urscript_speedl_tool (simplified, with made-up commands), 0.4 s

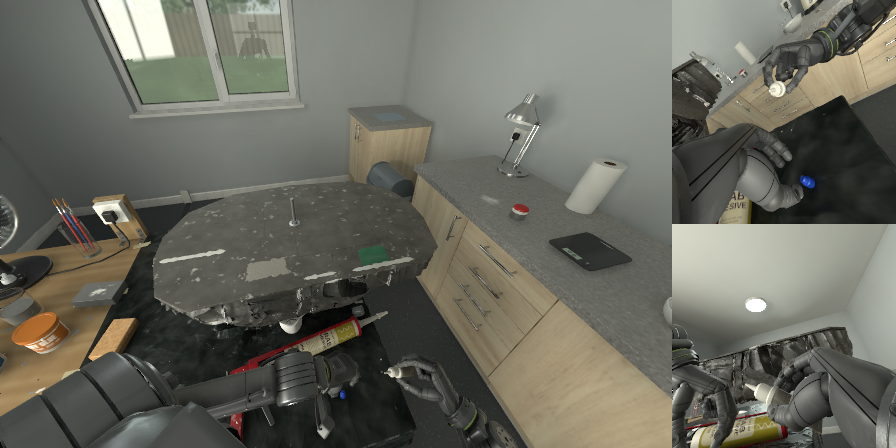R 148 600 235, -92 20 33, 12 -67 73, 18, tips 13 23 104, 20 54 105, 5 54 105, -9 36 47, -18 35 43. L 16 641 221, 0 100 0, -79 0 -61, 30, tips 13 -18 104, 20 -60 106, 5 -61 105, -8 -34 56, -18 -33 50. Camera 1601, 0 62 79, 100 0 0

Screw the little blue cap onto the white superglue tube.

right: speedl(in_tool([0.000, 0.000, 0.000, 0.00, 0.00, 0.00]), a=5)
right: rq_move(244)
right: set_thumb([0.000, 0.000, 0.000])
right: set_index([0.000, 0.000, 0.000])
right: set_middle([0.000, 0.000, 0.000])
right: set_ring([0.000, 0.000, 0.000])
right: set_little([0.000, 0.000, 0.000])
left: speedl(in_tool([0.001, -0.001, 0.036, 0.00, 0.00, 0.00]), a=5)
left: rq_move(161)
left: set_thumb([0.000, 0.000, 0.000])
left: set_index([0.000, 0.000, 0.000])
left: set_middle([0.000, 0.000, 0.000])
left: set_ring([0.000, 0.000, 0.000])
left: set_little([0.000, 0.000, 0.000])
